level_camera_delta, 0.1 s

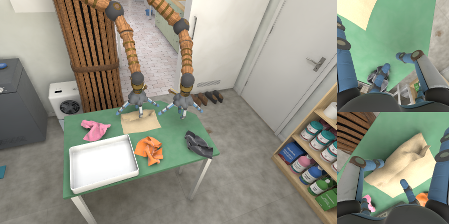R -123 967 957, 1 100 0, 36 0 -93, 74, tips 0 -47 179, 146 0 158, 0 47 179, -146 0 158. L 171 915 905, 0 100 0, -17 0 99, 30, tips 0 25 179, 146 0 158, 0 -25 179, -146 0 157. Base. Camera 1860, 7 70 71, 100 -9 0

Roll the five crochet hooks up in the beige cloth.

R500491499500500500501t500500500i500500500m500501500r500500500 L500500500500500500501t500501500i499500500m500500500r501500500
